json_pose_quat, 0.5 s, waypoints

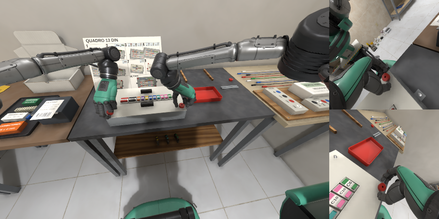R 497 -157 82, 1 0 -100, 5 -100 0, 34, tips 15 22 124, 24 71 125, 6 71 125, -10 41 65, -22 40 58. L 498 163 80, 0 -1 -100, 96 -29 0, 34, tips 15 -22 124, 24 -71 125, 6 -71 125, -10 -41 65, -22 -40 58. Base. Head -9 38. Camera 144 -13 427, 69 -12 -72, -15 -99 2
{"right": {"position": [0.497, -0.157, 0.082], "rotation": [0.001, -1.000, -0.023, -0.005], "gripper": 0.034, "thumb": [0.015, 0.022, 0.124], "index": [0.024, 0.071, 0.125], "middle": [0.006, 0.071, 0.125], "ring": [-0.010, 0.041, 0.065], "little": [-0.022, 0.040, 0.058]}, "left": {"position": [0.498, 0.163, 0.080], "rotation": [0.001, 0.804, 0.594, -0.003], "gripper": 0.034, "thumb": [0.015, -0.022, 0.124], "index": [0.024, -0.071, 0.125], "middle": [0.006, -0.071, 0.125], "ring": [-0.010, -0.041, 0.065], "little": [-0.022, -0.040, 0.058]}, "base": [0.000, 0.000, 0.000], "head": [-0.155, 0.665]}

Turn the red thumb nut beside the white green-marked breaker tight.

{"right": {"position": [0.498, -0.157, 0.082], "rotation": [0.003, -0.936, -0.353, -0.003], "gripper": 0.037, "thumb": [0.015, 0.021, 0.124], "index": [0.023, 0.073, 0.125], "middle": [0.006, 0.073, 0.125], "ring": [-0.010, 0.040, 0.066], "little": [-0.021, 0.040, 0.060]}, "left": {"position": [0.497, 0.164, 0.082], "rotation": [-0.001, 0.561, 0.828, 0.000], "gripper": 0.037, "index": [0.024, -0.073, 0.125], "middle": [0.006, -0.073, 0.125], "little": [-0.021, -0.039, 0.060]}, "head": [-0.154, 0.664]}
